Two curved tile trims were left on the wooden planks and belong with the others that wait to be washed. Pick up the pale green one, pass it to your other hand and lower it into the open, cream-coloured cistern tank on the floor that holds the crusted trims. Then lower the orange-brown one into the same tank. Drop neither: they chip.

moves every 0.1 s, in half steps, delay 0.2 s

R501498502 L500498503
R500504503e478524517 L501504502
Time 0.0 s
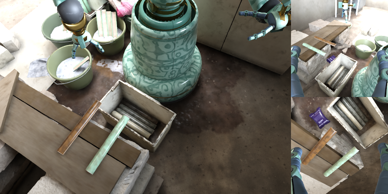C561 R450635366500600500597500524083t500451596i500549597e441537397 L568602358402518500501504600083t500550596i500451597e612633408

R500514503e457552536 L500516500e495520494
R500522500e459562538 L500522500e494530492
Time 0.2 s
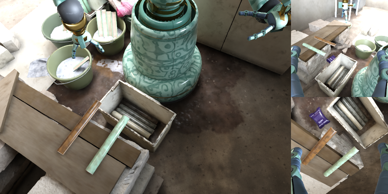C561 R450636366500600500597500524083t500450596i500549597e439539398 L569603358402517500501504600083t500550596i500451597e612633408

R500516500e474548525 L500516503e495524494
Re486526514 L500504503e496512495
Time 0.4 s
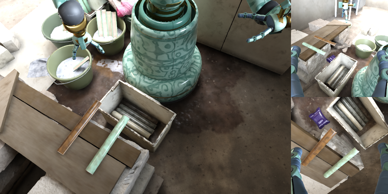C561 R450638366500600500597500524083t500450596i500549597e435546403 L568605358402518500501504600083t500550596i500451597e611636408

hold
hold
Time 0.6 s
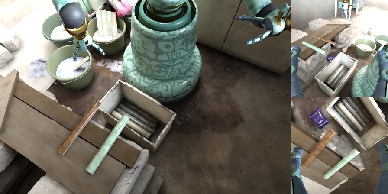C561 R450639366500600500597500524083t500450596i500549597e433548405 L568606358402518500501504600083t500550596i500451597e611638407

hold
hold
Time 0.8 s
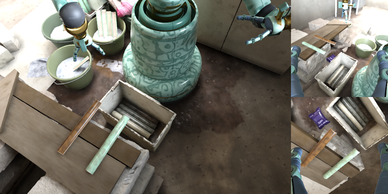C561 R450639366500600500597500524083t500450596i500549597e433549405 L568606358402518500501504600083t500550596i500451597e611638407

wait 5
R502518493501490502500t500503500i500495500
R504540482504478505500t500512500i500488500
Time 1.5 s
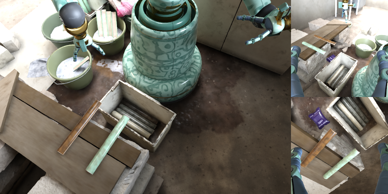C561 R450639366500600500597500524083t500450596i500549597e433549405 L568606358402518500501504600083t500550596i500451597e611638407

R505556473506470508500t500512500
R505560471509466511500t500510499i500490499
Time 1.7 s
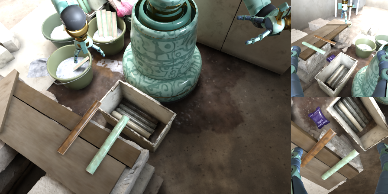C561 R450643364498600501595501531078t500455597i500543597e431552400 L568606358402518500501504600083t500550596i500451597e611638407

R506560469510464513500t500507500i500496500
R509556470508464514500i500496500
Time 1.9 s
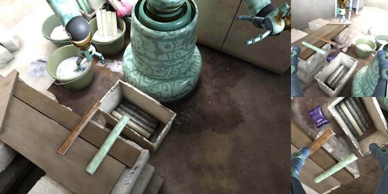C561 R451650361494600504590503543063t500463597i500537597e428560393 L568606358402518500501504600083t500550596i500451597e611638407

R511550469508466517500t500500501i500491500
R512546470506466518500t500515500i500469494
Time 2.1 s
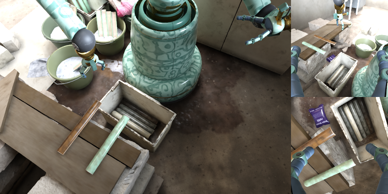C561 R452658357487599507581507558057t500467597i500534597e425570388 L568606358402518500501504600083t500550596i500451597e611638407

R513540472506468518500t500500499i500499500
R513536474505468519500t500499499i500508500
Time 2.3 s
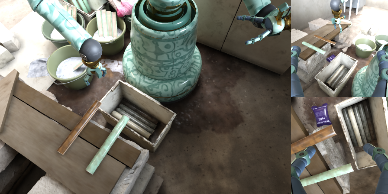C561 R453662354481598507575510565045t500469597i500524597e423583387 L568606358402518500501504600083t500550596i500451597e611638407

R514532476505468519500e518632506
R516528475505466519500
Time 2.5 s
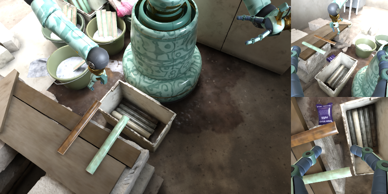C561 R454666351474596507566513574044t500470597i500525597e423599388 L568606358402518500501504600083t500550596i500451597e611638407

R519524475504466518500i500503500 L501498502
R518522478504466518500
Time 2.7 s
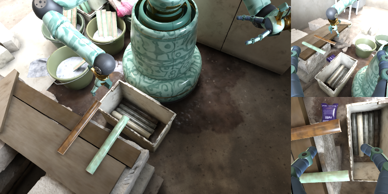C561 R456669348466594505556516582052t500468596i500531597e426610388 L568606358402518500501504600083t500550596i500451597e611638407

R517520479504466518500
R514518479502466516500
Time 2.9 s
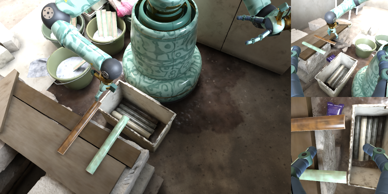C561 R457671345460592502544518588054t500468596i500532597e429616386 L568606358402518500501504600083t500550596i500451597e611638407

R515516480502464516500
R515514480502464516500
